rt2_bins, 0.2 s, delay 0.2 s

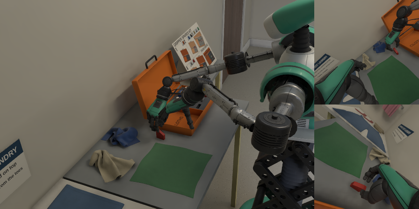R 600 93 866, 4 0 -100, 15 99 0, 28, tips 15 25 124, 24 68 125, 7 68 125, -10 40 66, -21 39 60. L 412 301 1062, 0 0 -100, -100 2 0, 96, tips 15 12 123, 21 -106 124, 4 -106 125, -13 -107 122, -28 -104 102. Base. Camera -42 1355 1838, 39 -77 -51, -91 -42 -6

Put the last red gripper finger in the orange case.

0 128 128 120 127 122 128 181 128 128 128 128 128 128 128 128 128 128 128 128 128 128 128 128 128 128 128 128 128 0 128 128 128 128 128 128 128 128 128 128 128 128 128 128 128 128 128 128
